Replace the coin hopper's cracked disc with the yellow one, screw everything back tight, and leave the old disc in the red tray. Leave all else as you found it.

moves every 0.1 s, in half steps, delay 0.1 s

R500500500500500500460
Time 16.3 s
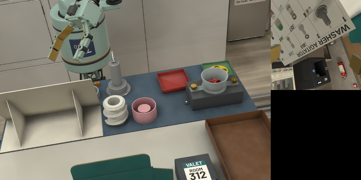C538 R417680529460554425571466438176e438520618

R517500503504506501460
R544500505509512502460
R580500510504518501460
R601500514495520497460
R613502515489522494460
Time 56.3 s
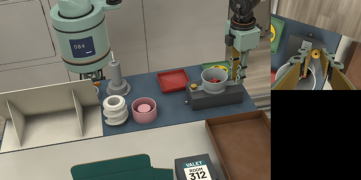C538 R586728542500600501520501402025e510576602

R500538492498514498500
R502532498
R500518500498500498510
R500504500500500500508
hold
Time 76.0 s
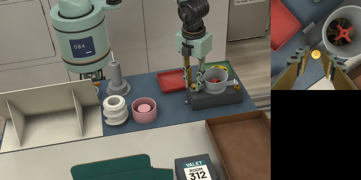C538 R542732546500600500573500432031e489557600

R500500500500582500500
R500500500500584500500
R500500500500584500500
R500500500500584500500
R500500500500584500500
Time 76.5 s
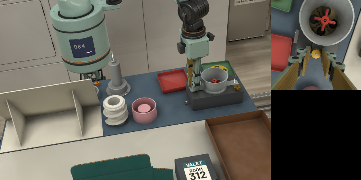C538 R542732546500600500509500400031e489557600

R500500500500584500500
R500500500500586500500
R500500500500572500486
R500500500500530500500
R500500500500484500500
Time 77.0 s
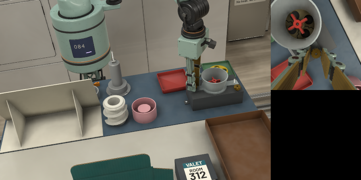C538 R542732546500600500443500418030e489557600

R500500500502446500500
R500500500500424500500
R500500500500414500500
R500500500500414500500
R500500500500416500500
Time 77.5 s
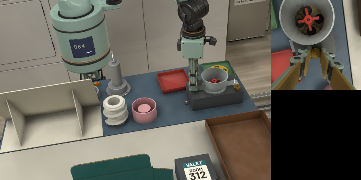C538 R541732546500600500495500400025e488557600

R500500500500416500500
R500500502500416500500
R500500502500416500500
R500500502500416500510
R500500502500444500506
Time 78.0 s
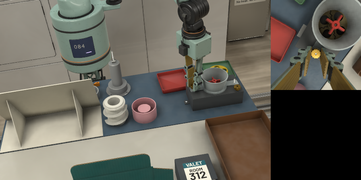C538 R541732546500600500565500424025e488557600

R500500502500488500500
R500500500498532500500
R500500498500564500500
R500500500500582500500
R500500498500586500500
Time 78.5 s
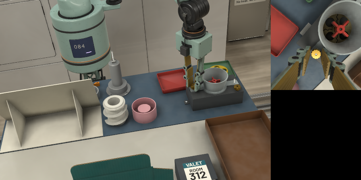C538 R542732546500600500555500416031e489557600

R500500502500584500500
R500500500500584500500
R500500500500584500500
R500500500500584500500
R500500500500584500500
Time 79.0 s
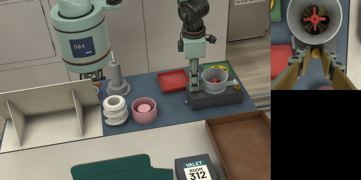C538 R542732546500600500481500402031e489557600

R500500500500578500486
R500500500500538500500
R500500500500494500500
R500500500500452500500
R500500500502428500500
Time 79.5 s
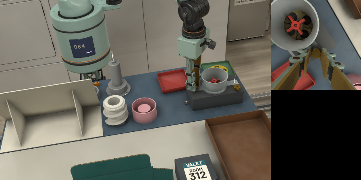C538 R541732546500600500450500413026e489557600

R500500500502416500500
R500500500500414500500
R500500500500416500500
R500500500500416500500
R500500502500416500500
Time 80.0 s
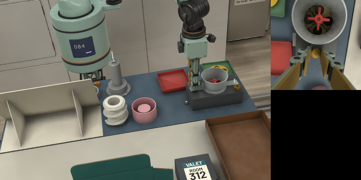C538 R541732546500600500522500402025e489557600

R500500502500416500500
R500500502500416500500
R500500500500430500500
R500500502500462500500
hold
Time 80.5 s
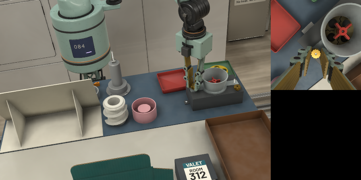C538 R542732546500600500579500439025e489557600

hold
R500500500500500500500
hold
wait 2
R500500502500514500510
R500500502500528500505
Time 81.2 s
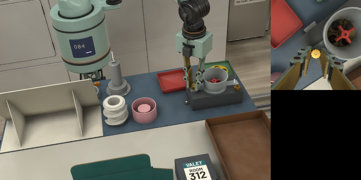C538 R542732546500600500578500438026e489557600

R500500502500552500500
R500500500500572500500
R500500500500584500500
R500500500500584500500
R500500500500584500500
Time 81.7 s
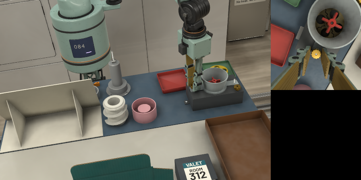C538 R542732546500600500528500404031e489557600

R500500498500584500500
R500500498500584500500
R500500500500584500500
R500500502500584500500
R500500500500564500486
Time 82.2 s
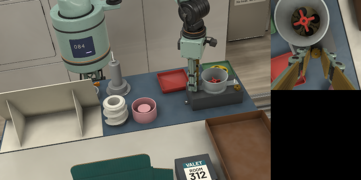C538 R542732546500600500454500411031e489557600

R500500500500522500500
R500500500500476500500
R500500500500440500500
R500500500500422500500
R500500500500416500500
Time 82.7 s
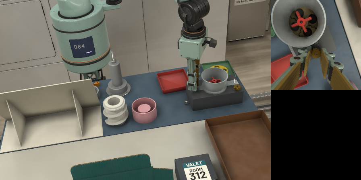C538 R541732546500600500475500403025e489557600

R500500500500414500500
R500500500500414500500
R500500502500416500500
R500500502500416500500
R500500502500416500500
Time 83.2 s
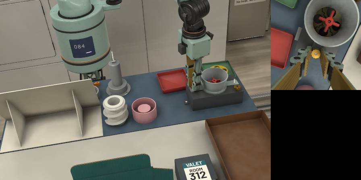C538 R541732546500600500549500413025e489557600

R500500500500418500510
R500500500500452500506
R500500500500498500500
R500500500500542500500
R500500500500568500500
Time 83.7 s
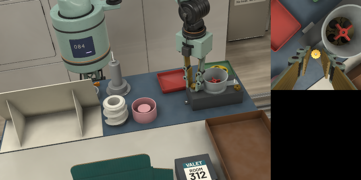C538 R542732546500600500569500428031e489557600

R500500500500582500500
R500500500500586500500
R500500500500586500500
R500500500500584500500
R500500500500584500500
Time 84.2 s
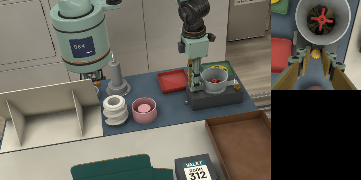C538 R542732546500600500501500400031e489557600

R500500500500584500500
R500500500500584500500
R500500500500570500486
R500500500500530500500
R500500500500484500500
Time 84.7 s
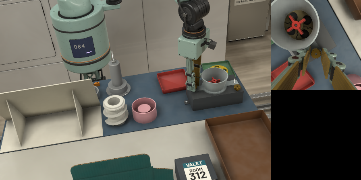C538 R542732546500600500443500418025e489557600

R500500500500446500500
R500500500500424500500
R500500500500416500500
R500500500500414500490
R500500500500416500500
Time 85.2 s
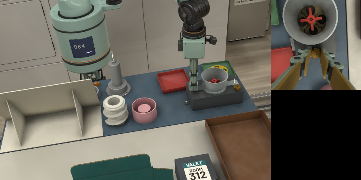C538 R542732546500600500503500400025e489557600

R500500500500416500500
R500500500500416500500
R500500502500416500500
R500500500500416500510
R500500500500444500506
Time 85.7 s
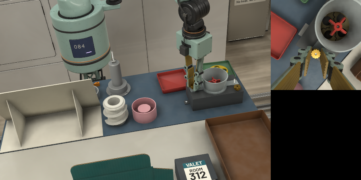C538 R542732546500600500571500430025e489557600

R500500500500488500500
R500500500500534500500
R500500500500566500500
R500500500500580500500
R500500500500584500500
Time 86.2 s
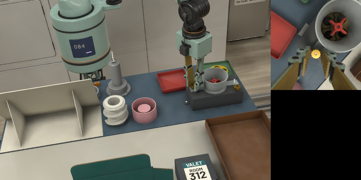C538 R542732546500600500548500412031e489557600

R500500500500584500500
R500500500500584500500
R500500500500586500500
R500500500500586500500
R500500500500584500500
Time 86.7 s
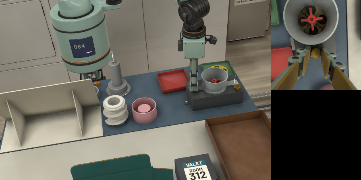C538 R542732546500600500473500404031e489557600

R500500500500576500486
R500500500500538500500
R500500500500494500500
R500500500500452500500
R500500500500426500500
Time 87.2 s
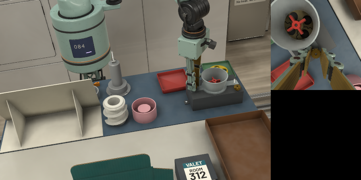C538 R542732546500600500456500410025e489557600

R500500500500416500500
R500500500500416500500
R500500500500416500500
R500500500500416500500
R500500500500416500500
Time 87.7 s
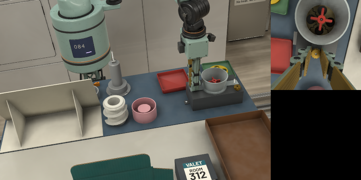C538 R542732546500600500530500404025e489557600

R500500500500416500500
R500500500500414500500
R500500500500430500500
R500500500500462500500
hold
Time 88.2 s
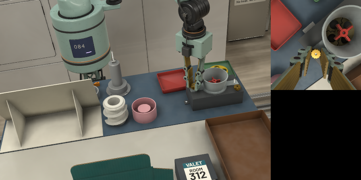C538 R542732546500600500580500440025e489557600

hold
R500500500500512500510
R500500500500528500505
R500500500500552500500
R500500500500572500500
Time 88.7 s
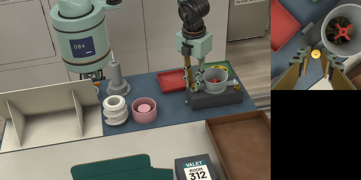C538 R542732546500600500567500426030e489557600

R500500500500582500500
R500500500500586500500
R500500500500584500500
R500500500500584500500
R500500500500584500500
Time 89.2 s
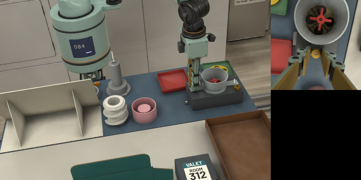C538 R542732546500600500498500400030e489557600

R500500500500584500500
R500500500500584500500
R500500502500564500486
R500500502500520500500
R500500500500476500500
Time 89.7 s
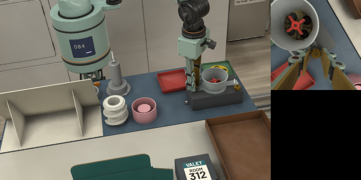C538 R541732546500600500444500417026e489557600

R500500500500440500500
R500500500500422500500
R500500500500414500500
R500500500500414500500
R500500500500416500500
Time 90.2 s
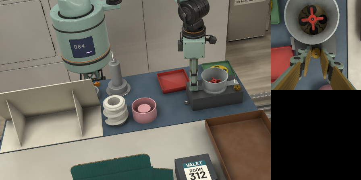C538 R541732546500600500506500400025e489557600

R500500502500416500500
R500500502500416500500
R500500502500416500500
R500500500500418500510
R500500502500452500505
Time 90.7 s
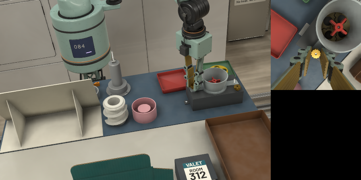C538 R541732546500600500573500431025e489557600

R500500502500498500500
R500498500500542500500
R500498498500568500500
R500500500500582500500
R500502500500586500500
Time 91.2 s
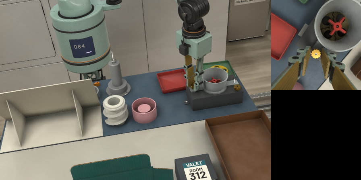C538 R542732546500600500545500411031e489556600

R500500500500586500500
R500500500500584500500
R500500500500584500500
R500500500500584500500
R500500500500584500500
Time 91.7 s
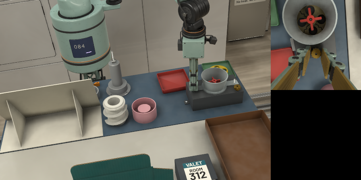C538 R542732546500600500470500404031e489556600

R500500500500570500484
R500500500500530500500
R500500500500484500500
R500498500500446500500
R500498500500424500500
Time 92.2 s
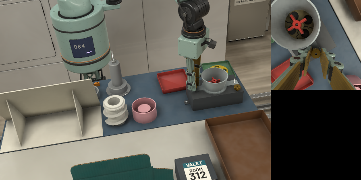C538 R541732546500600500458500409025e489556600

R500498500500416500500
R500496500500414500500
R500496500500416500500
R500498500500416500500
R500498500500416500500
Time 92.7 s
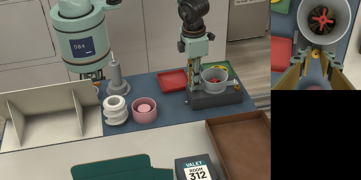C538 R541731546500600500533500405025e488556600

R500498500500416500500
R500498500500416500500
R500500500500438500500
R500500500500470500500
hold
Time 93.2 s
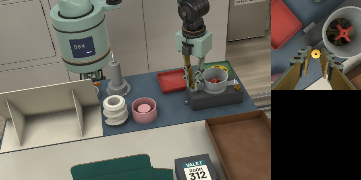C538 R541731546500600500580500440025e488556600

hold
R500496500500502500500
R500484500500514500500
R502472498500530500500
R503472487500548500500
